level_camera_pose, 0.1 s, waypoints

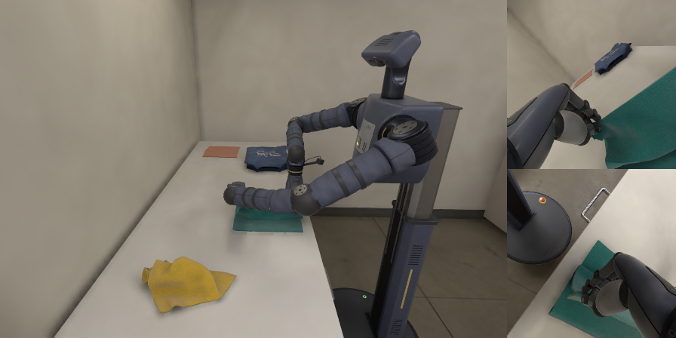R 191 599 1108, 2 87 50, -3 50 -86, 0, tips 16 33 124, 22 48 125, 3 47 125, -13 47 122, -28 49 109. L -54 599 1117, 1 86 50, -3 50 -86, 0, tips 16 -37 124, 22 -52 126, 3 -48 126, -13 -47 122, -27 -49 109. Base. Camera 1487, 0 38 93, 100 0 0
R548650527502587550497550414000t500500500i500500500m500500500r500500500l500500500 L487650529501586550497550414000t500500500i500500500m500500500r500500500l500500500 B500500500

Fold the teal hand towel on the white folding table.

R548651524502587550498550413000t506545475i496475487m502487492 L487651526t505455474i495529484m502514492
